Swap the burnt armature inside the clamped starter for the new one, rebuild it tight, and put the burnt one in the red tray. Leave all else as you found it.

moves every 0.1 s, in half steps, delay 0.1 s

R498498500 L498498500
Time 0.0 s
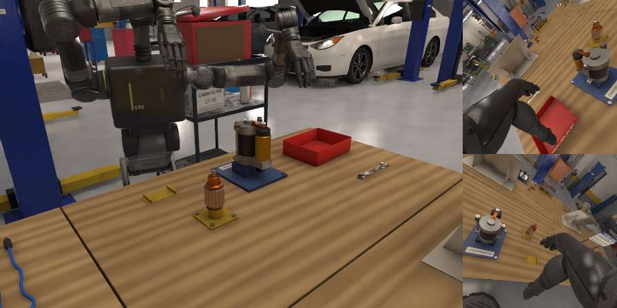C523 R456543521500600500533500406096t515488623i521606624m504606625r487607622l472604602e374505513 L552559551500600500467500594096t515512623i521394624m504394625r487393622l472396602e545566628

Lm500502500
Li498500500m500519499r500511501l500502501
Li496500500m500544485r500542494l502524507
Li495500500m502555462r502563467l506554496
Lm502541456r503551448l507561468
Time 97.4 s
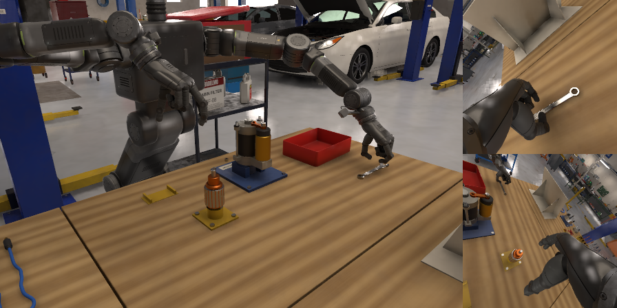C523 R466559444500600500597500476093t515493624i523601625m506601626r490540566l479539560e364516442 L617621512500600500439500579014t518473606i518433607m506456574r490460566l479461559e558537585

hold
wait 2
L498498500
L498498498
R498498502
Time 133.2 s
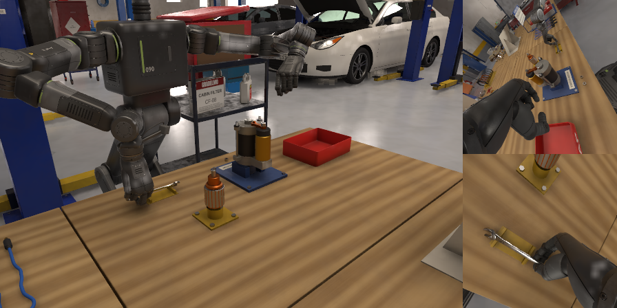C523 R429621465465580548548560436000t515539624i523553625m506553624r490540558l479540553e362533459 L543571545500600500554500584013t517473607i517433608m507457574r490460566l478461559e539538636

R498484502539516524500
R499488504547520526500
R497490506549522524500m500495498r499501499
R497488508551522524500
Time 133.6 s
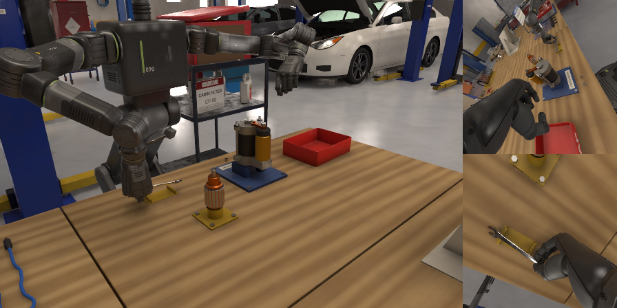C523 R429617466461559570530581449000t516539624i523554625m506553624r490541557l478541551e370534458 L543571545500600500554500584013t517473607i517433608m507457574r490460566l478461559e539538636

R498482510551524522500
R501472516548526518500
R514446525531526509500
R530422531514526504500e484474497
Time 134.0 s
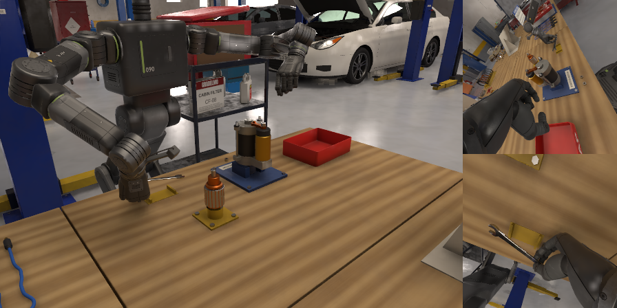C523 R429613468467527590512596475000t516539624i523554625m507553624r490542556l478541551e377540458 L543571545500600500554500584013t517473607i517433608m507457574r490460566l478461559e539538636

R539406535504526501500e474458498
R541404537502526500500
R541404537502528500500
R540406539502528500500
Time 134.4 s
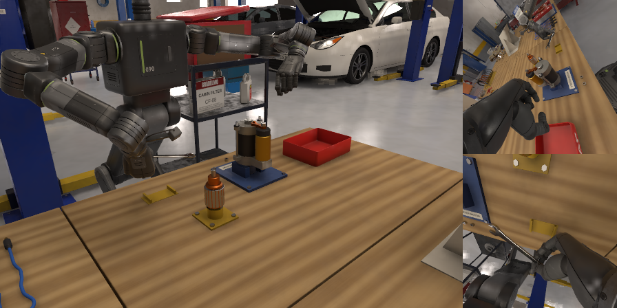C523 R437594476487517598505599484000t516539624i523554625m507553624r490542556l478541551e372533457 L543571545500600500554500584013t517473607i517433608m507457574r490460566l478461559e539538637

R544412541502530500500
R549418546502532498500
R555432551502536498500e488474502
R558450554502540500500
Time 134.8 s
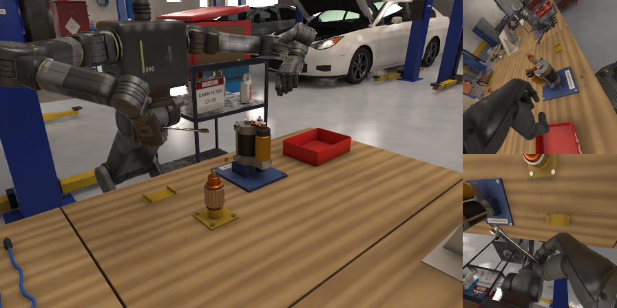C523 R448576484508516598501599484000t516539624i523554625m507553624r490542556l478541551e367527458 L543571545500600500554500584013t517473607i517433608m507457574r490460566l478461559e539538636

R562468558502542500500
R562482558500542498500t499515494m499496498r500501499
R563492561500542498500
R563496561500544498500
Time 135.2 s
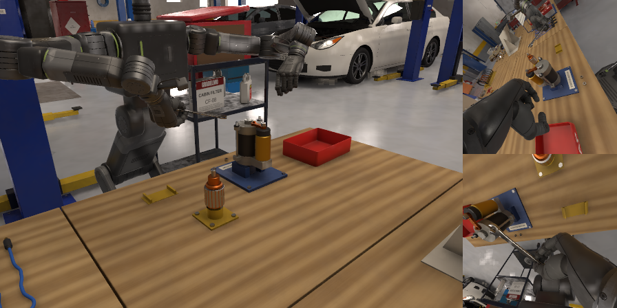C523 R462568496536515592497599485000t516539624i523554625m506553624r490542556l478541551e367524458 L543571545500600500554500584013t517473607i517433608m507457574r490460566l478461559e539539636

R565500561500544500500e535476495
R565502561500544500500e553464498
R567500563500544498500
R563500563500542498500e584428509
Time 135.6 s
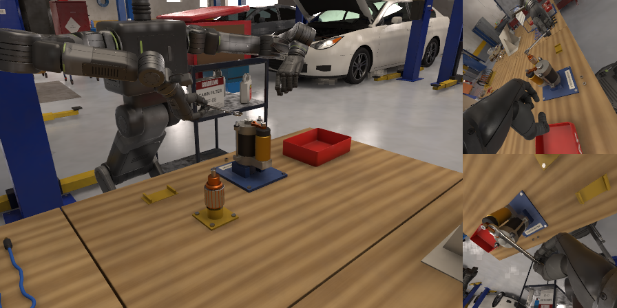C523 R478568508563515576493599487000t515539624i523554625m506553624r490543556l478541551e374520457 L543571545500600500554500584013t517473607i517433608m507457574r490460566l478461559e539538636

R552498553500534498500e590414520
R540500541500528498500e583420527
R533502536500524500500e570462521
R535500538500524500500e558516505
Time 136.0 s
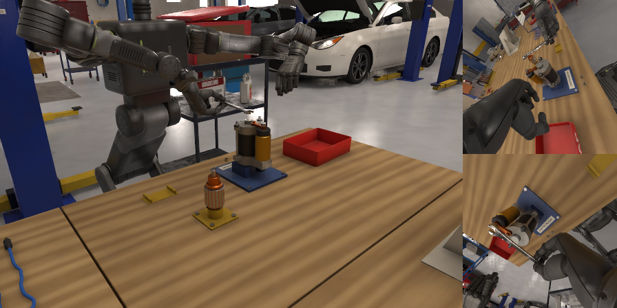C523 R490568518581513558491599489000t515539624i523554625m506553624r490543556l478541551e391504461 L543571545500600500554500584013t517473607i517433608m507457574r490460566l478461559e539538636

R540500539500528500500e559556497
R541502535500528498500e562562502
R529512523500520498500e544550501
R512518512500510498500e524536500
